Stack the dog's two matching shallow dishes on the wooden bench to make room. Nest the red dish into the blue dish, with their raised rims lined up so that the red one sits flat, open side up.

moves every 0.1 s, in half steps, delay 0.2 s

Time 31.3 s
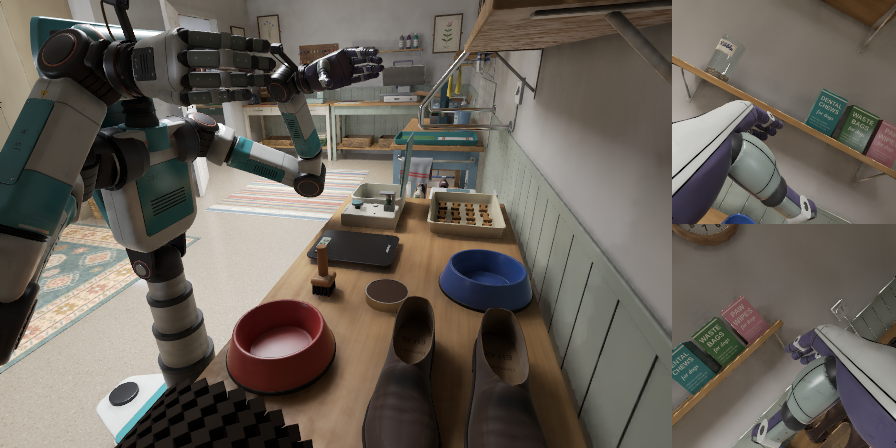C524 R474497364592512538539490409093t515490622i521603619m504605623r487605619l472601598e394561328 L507500441538516409413541471093t515510622i521397619m504395623r487394619l472399598e475577514

hold
R496506498496498500500t500502500i500499500r500498500l500499501
R491518496489494502500t500507501i500497501m500498500r500497500l500497502
R484532493483488503500t500501500i500499500r500499500l500499501 L497498499
R480544491477484505500t500501500m500499500r500497500l500498501
R479552489473484505500t500511501i500496501m500497500r500496500l500498501 L498498501
R478554490471482506500t500500499i500501500m500498500r500499500l500499501
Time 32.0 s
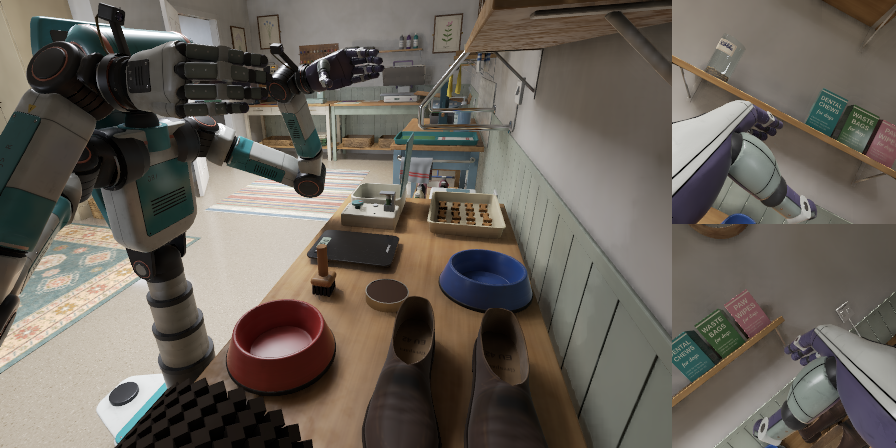C524 R472503363589518542545482413093t515494622i521601620m504604623r487603620l472599600e387564327 L507500441538516409413541471093t515510622i521397619m504395623r487394619l472399598e475577514

R479554492471480506500t500502499i500498501m500495500r500497500l500499501
R479556492471480506500t500500499m500495500r500497500l500499501
R479558492471482506500t500504500i500497501m500495500r500496500l500497501
R478558495469482507500i500496501m500495500r500496500l500497502
R479556497469482507500t500504500i500496501m500495500r500496500
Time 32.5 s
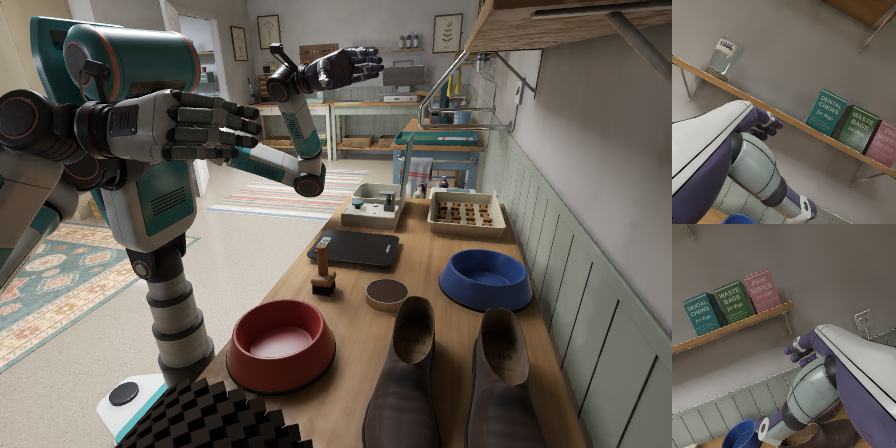C524 R465519361579536550561463430086t515498622i521600620m504598623r488598620l472597601e367574329 L507500441538516409413541471093t515510622i521397619m504395623r487394619l472399598e475577514

R481556496469482507500t500503500i500496501m500496500r500496500l501500500
R481558496469480507500t500504500i500496501m500495500r500496500l501498501
R482558497471480506500t500502500i500502499m500499500l500496501
R482558497471482506500t500513500i500497501m500496500r500497500l500495502
R481558500469482507500t500499500i500501500m500498500r500499500l499500500
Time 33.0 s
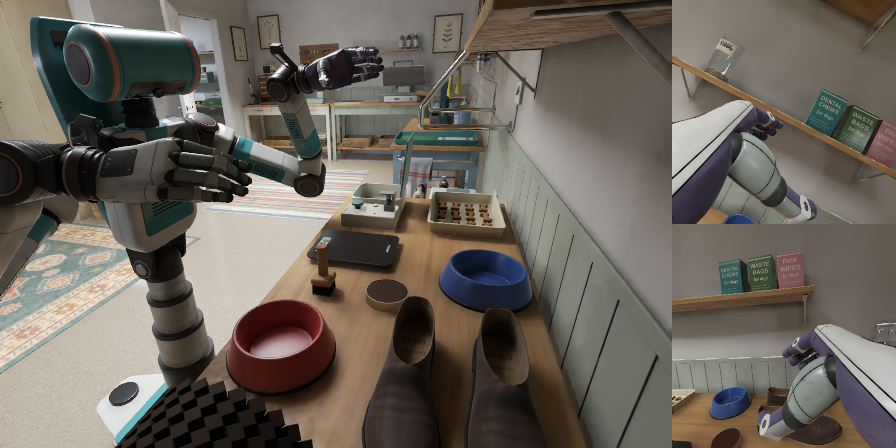C524 R460536359567555550574450455074t515503622i521594622m504591623r488592620l472594602e356583335 L507500441538516409413541471093t515510622i521397619m504395623r487394619l472398598e475577514

R481558500469480507500t500501500i500496501m500495500r500497500l500499501
R483558499469480507500t500499500i500494501m500496500r500496500
R483558499469480507500i500490501m500495500l501496502
R484558501471482506500i500492501r500496500
R485558502471482506500t500502500i500493500m500496500r500496500l500496501
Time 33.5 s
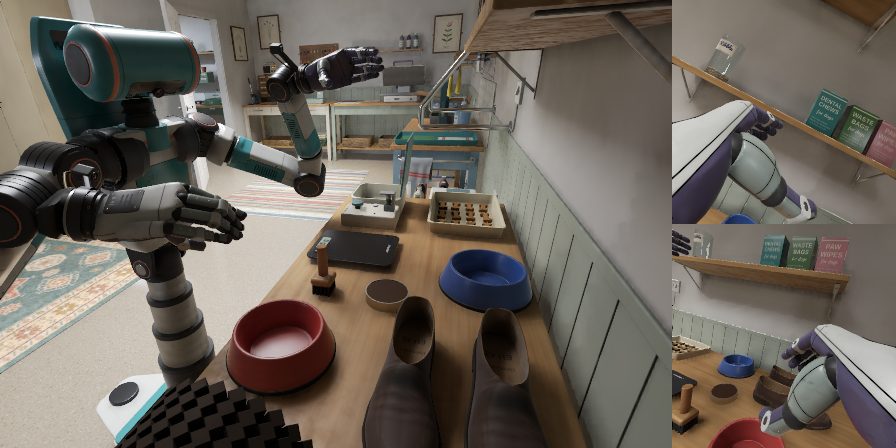C524 R454553359554572543583447484066t515507622i521590623m504586623r488588620l472590604e349588340 L507500441538516409413541471093t515510622i521397619m504395623r487394619l472399598e475577514

R485560502469480507500t500502500m500497500r500496500l500496501
R485560502469480507500t500503500i500496500m500496500r500496500
R488560503469482507500t500503500r500496500l500500501
R485556507471482506500t500504500
R489550505475484506500t500504500l500500501
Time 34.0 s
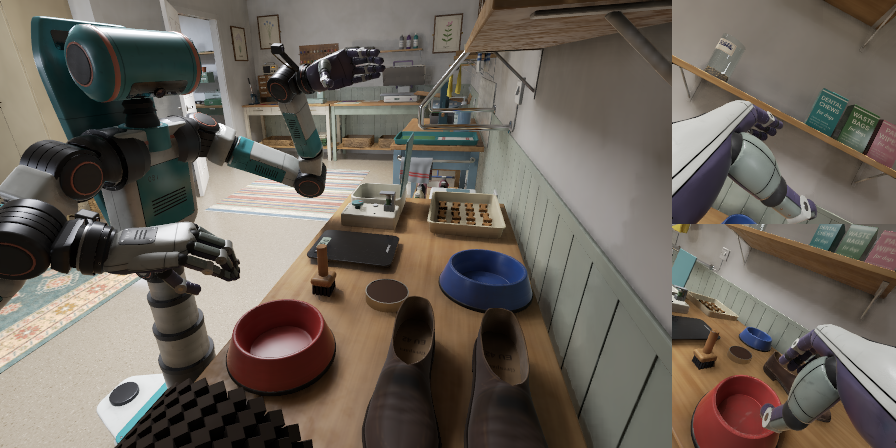C524 R450570359543586529586452514055t515511622i521581623m504581623r488582620l472585605e345590343 L508500441538516409413541471093t515510622i521397619m504395623r487394619l472398598e475577514

R495544503480488506500t500504499i500497500m500498500l500496501
R499536503483490503500t500510498i500493499m500496499
R498522504489494502500t500501500i500501500m499500500l500498500
Ri500502500m500501500l500499500
R498498501498500501500
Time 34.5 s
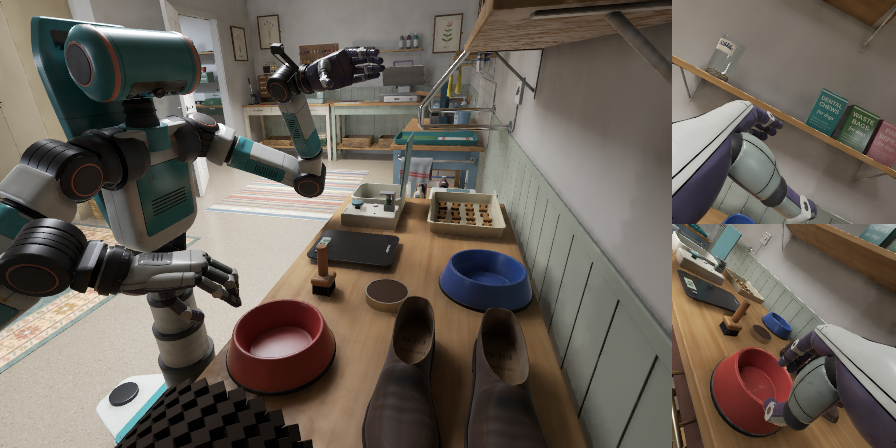C524 R448583359536592516585461534043t515519621i521576623m504578623r488580620l472582606e342590344 L507500441538516409413541471093t515510622i521397619m504395623r487394619l472399598e475577514

R504498502l501498501
R503498501500498500500t500499500
R500498500l500499500
Rl500501500 L497500499
R502510503
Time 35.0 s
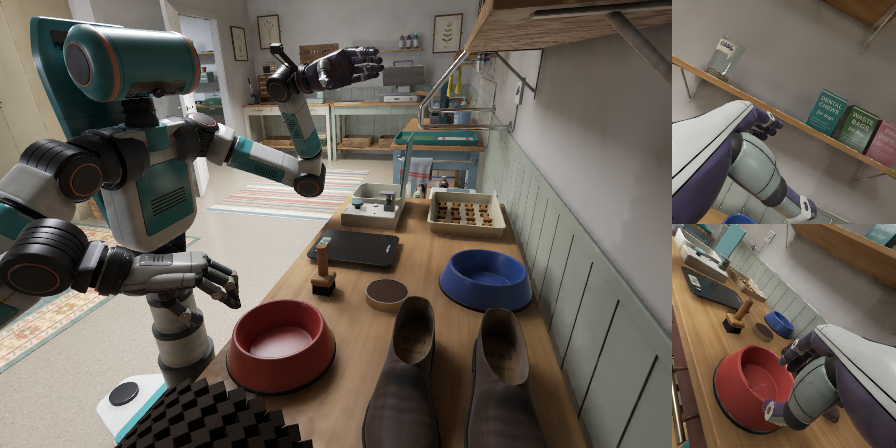C524 R448583360536592515585461535048t515516622i521579623m504579623r488580620l473580607e341589343 L507500441538516409413541471093t515510622i521397619m504395623r487394619l472398598e475577514

R505528504
R509546506 L500498500
R511558507
R510562505t500501500i500499500r500498500l500498500
R508558505t500506499i500497500m500498500r500495500l500496501
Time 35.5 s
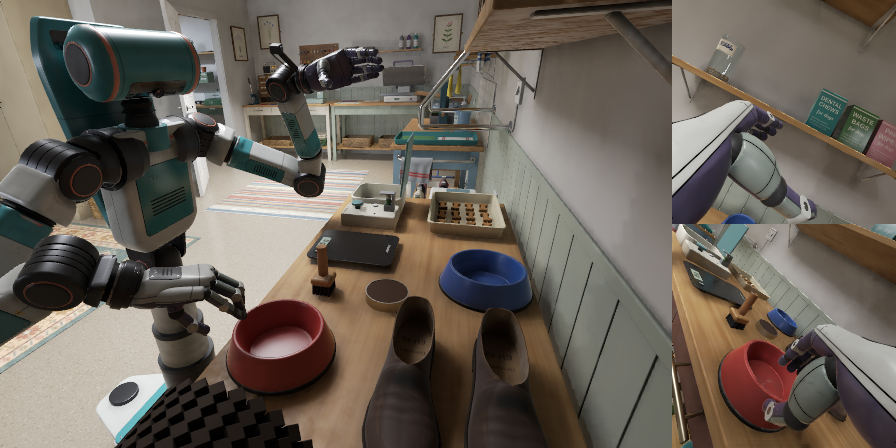C524 R449589360536592515585461536048t515516622i521579623m504579623r488580620l473581606e341591345 L507500441538516409413541471093t515510622i521397619m504395623r487394619l472398598e475577514

R505548504t500501500i500498500r500498500l500499500
R504536502i500499500m500499500r500497500l500499500
R503522501t500505499i500497500m500499500l500499500
Rt500499500i500498500m500499500
Rt500501500i500499500
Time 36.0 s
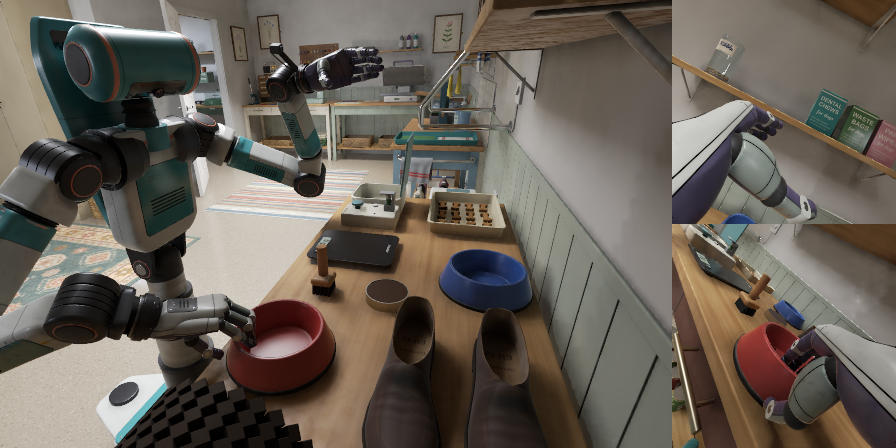C524 R452604362536592515585461535045t515518622i521577623m504578623r488577620l473579607e339596351 L507500441538516409413541471093t515510622i521397619m504395623r487394619l472399598e475577514

Rt500506499i500496500m500497500r500497500l500495501
Rt500501500i500498500m500499500l500492501
Rt500503500i500495500m500496500r500494500l500490501
Rt500502501i500495500m500495500r500494500l500498500
Ri500495500r500494500
